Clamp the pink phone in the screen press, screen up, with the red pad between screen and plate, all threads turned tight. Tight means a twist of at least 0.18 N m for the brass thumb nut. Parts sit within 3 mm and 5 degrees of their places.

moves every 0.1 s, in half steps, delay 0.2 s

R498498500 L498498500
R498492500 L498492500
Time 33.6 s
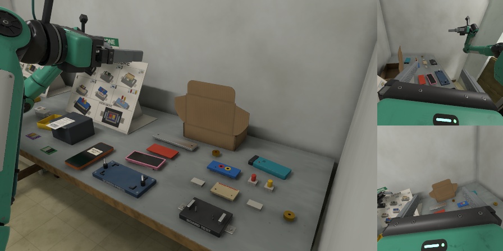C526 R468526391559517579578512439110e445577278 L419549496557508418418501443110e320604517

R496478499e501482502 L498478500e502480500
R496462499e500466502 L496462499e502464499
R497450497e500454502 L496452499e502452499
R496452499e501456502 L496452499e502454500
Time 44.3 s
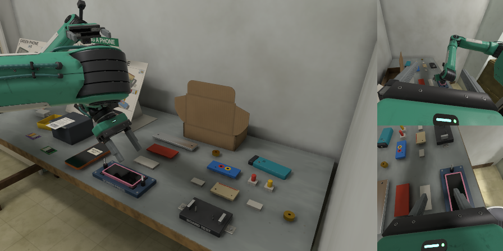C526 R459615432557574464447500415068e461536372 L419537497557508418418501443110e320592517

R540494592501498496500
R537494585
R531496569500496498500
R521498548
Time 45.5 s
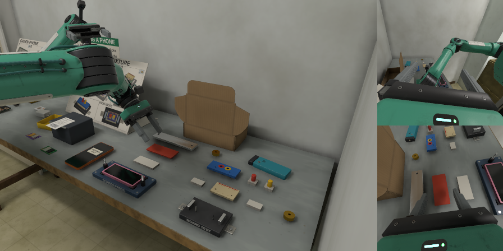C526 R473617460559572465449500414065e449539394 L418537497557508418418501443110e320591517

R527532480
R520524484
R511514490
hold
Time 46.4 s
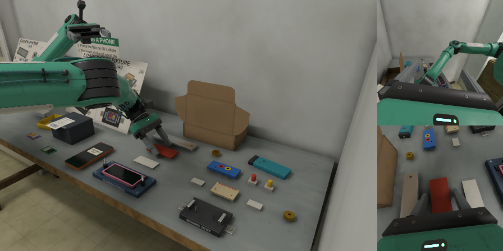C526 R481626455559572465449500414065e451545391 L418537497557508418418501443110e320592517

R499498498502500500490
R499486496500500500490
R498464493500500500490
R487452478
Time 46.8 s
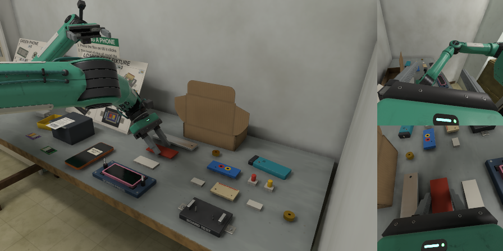C526 R481626455559573465449500414049e451545390 L418537497557508418418501443110e320592517

R467456449500502500500
R450470424
R441484412e531476446
R438496407e527484447
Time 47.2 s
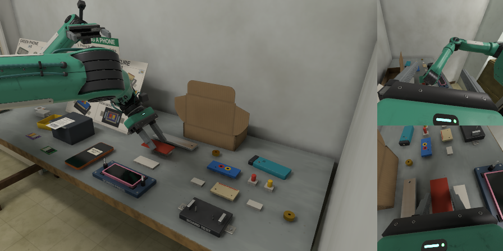C526 R476618449559573465449501414049e455539385 L418537497557508418418501443110e320592517

R438500405500504502500e525492446
R440500406e523498448
R441504410e517502455 Le502498500
R450510426
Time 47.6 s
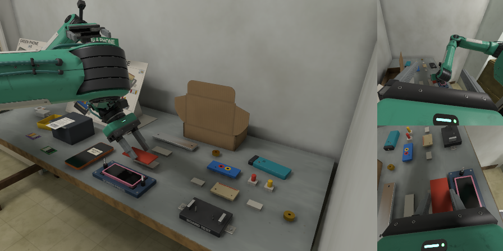C526 R464616430559573465448501415049e461535373 L418537497557508418418501443110e320591517

R465516448
R480516471
R493510488
hold
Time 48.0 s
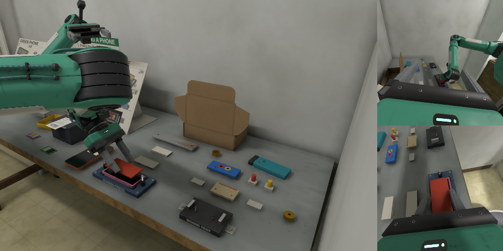C526 R455619417558573464447501415049e464535365 L419537497557508418418501443110e320591517

hold
hold
R499504498
R500510498
R500514498
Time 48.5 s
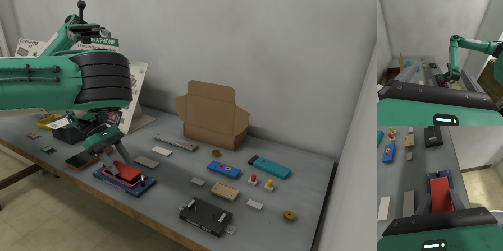C526 R455620416558573464447500415049e464536365 L419537497557508418418501443110e320591517

R500512498
hold
hold
hold
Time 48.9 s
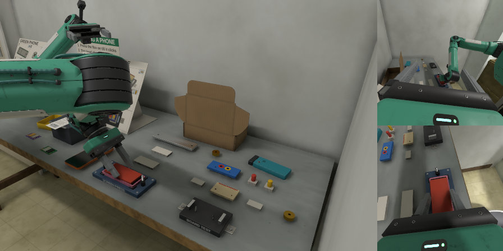C526 R455622416558573464447500415049e464538365 L419537497557508418418501443110e320591517

R499500498500500500513
hold
hold
hold
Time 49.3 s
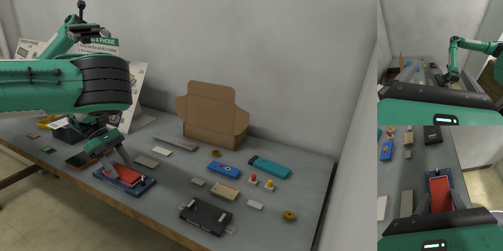C526 R455623416558573464447500415061e464538365 L419537497557508418418501443110e320591517

R498486501
R494468507
R500458527
R512462552502500500500
R527472576
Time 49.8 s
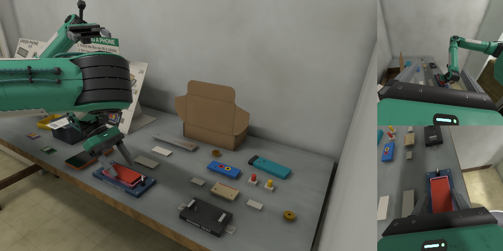C526 R455620417558573464447500415062e464537365 L419537497557508418418501443110e320591517

R537484587501500502500
R542494592e476504558
R544498591e473506561
R544496591502500500500e468508566
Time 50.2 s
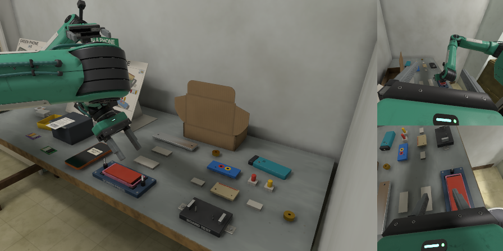C526 R459614431558573464447500415062e461535373 L419537497557508418418501443110e320591517

R544496593
R544496593
R542498592502498500500
R543498588
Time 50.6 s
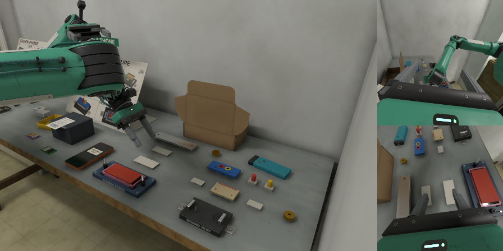C526 R469614451556574464446500416062e454536386 L419537497557508418418501443110e320592517

R541496586504498501500
R538496575
R527498558
R518498535
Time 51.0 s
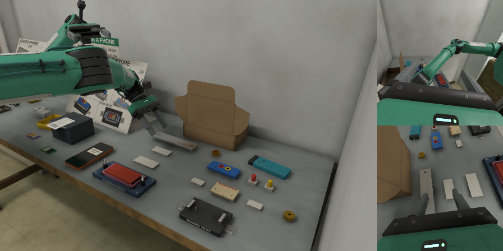C526 R478614470556575464446500416062e443541401 L419537497557508418418501443110e320591517

R507498514
hold
hold
R499498496500500500500
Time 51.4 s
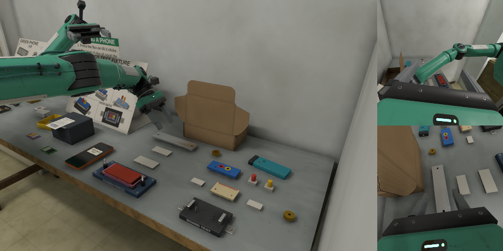C526 R482614479556575465447500415062e434545410 L418537497557508418418501443110e320591517

hold
hold
R513516489
R526534479 L499498496
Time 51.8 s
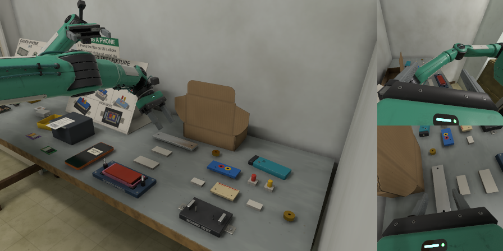C526 R482614479556575465447500415062e434546410 L418537497557508418418501443110e320591517

R531544474
R530540476
R526534479
R518526484
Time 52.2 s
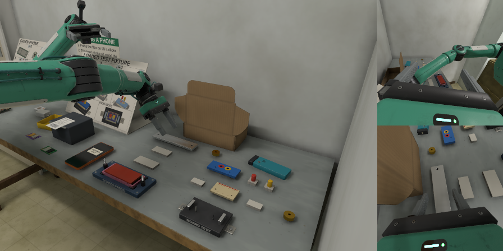C526 R486620477556575465447500415062e435549409 L419537497557508418418501443110e320592517

R509512490
hold
R499498496
R499498496
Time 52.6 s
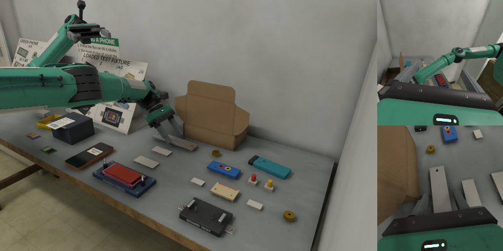C526 R491626474556575465447500415062e435553408 L418537497557508418418501443110e320592517

R499498496500500500460
R499498496500500500460
R499498496502500500460
R499498496502500500490
R499494496500500500490
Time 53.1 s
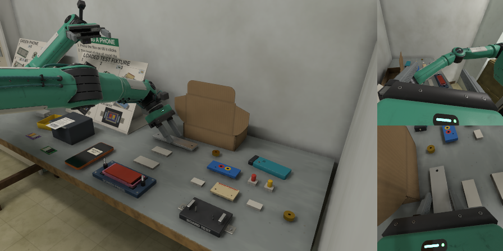C526 R491626474556575465447500415043e435553408 L418537497557508418418501443110e320592517

R497474497500500500490
R495448495
R489424479
R479418460
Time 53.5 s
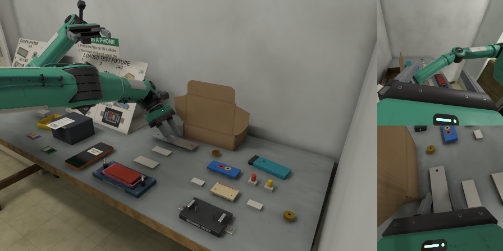C526 R491624474556576465447500415043e436552408 L419537497557508418418501443110e320592517

R462442433
R445476411
R438496399
R438500399
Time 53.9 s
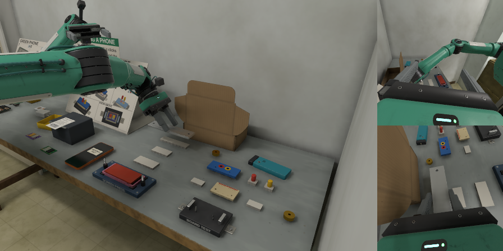C526 R486610467556576466447501415043e447539397 L418537497557508418418501443110e320592517

R438500399e537480433
R438500399
R438498399
R438498399
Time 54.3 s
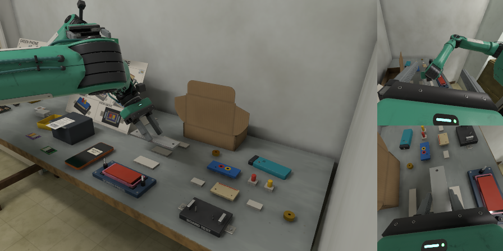C526 R473610447556576466447501415043e458533380 L418537497557508418418501443110e320592517

R439502401
R443504410
R457512432
R473518457
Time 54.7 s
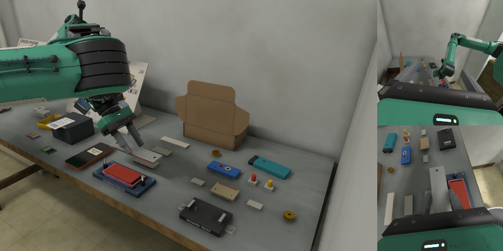C526 R461610426556576466447501415043e463531366 L418537497557508418418501443110e320592517

R487516478
hold
hold
hold
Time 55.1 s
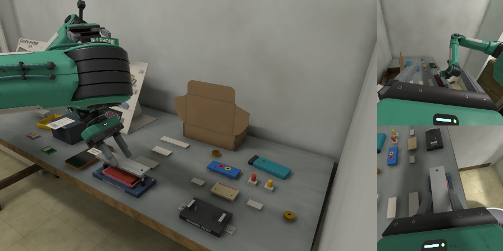C526 R455613416556576466447501415043e465533361 L419537496557508418418501443110e320592517

R500500498
R502504499
R500510498e499504506
R499514498e498504508
R499516498
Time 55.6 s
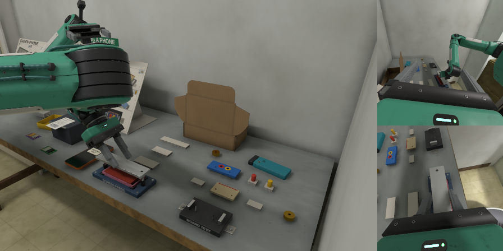C526 R455614416556576465447500415043e465533361 L419537496557508418418501443110e320592517

R499516498
R499514498
R499516498
R499516498
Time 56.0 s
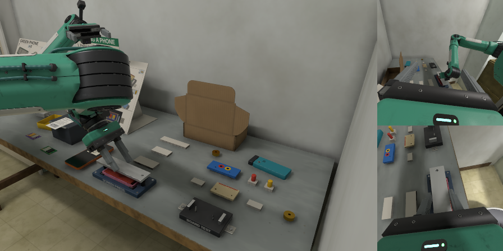C526 R455617416556576465447500415043e465535362 L418537497557508418418501443110e320591517

R500512500
R500510500
hold
hold
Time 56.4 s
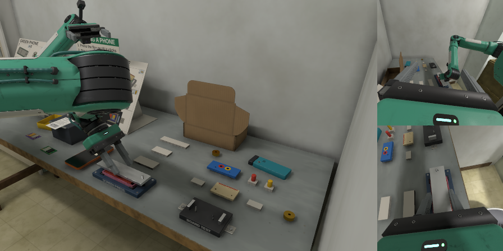C526 R455620416556575465447500415043e464536363 L418537496557508418418501443110e320591517

R500502500
R500496502
hold
hold
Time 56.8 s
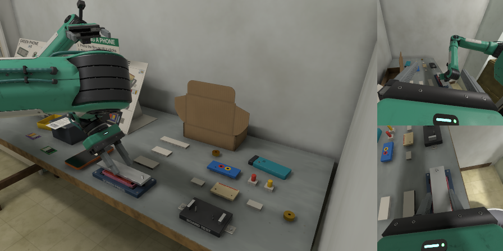C526 R455620416556575465447500415043e464537363 L418537496557508418418501443110e320591517

R498498500
R499504498
R499506498
R499506498
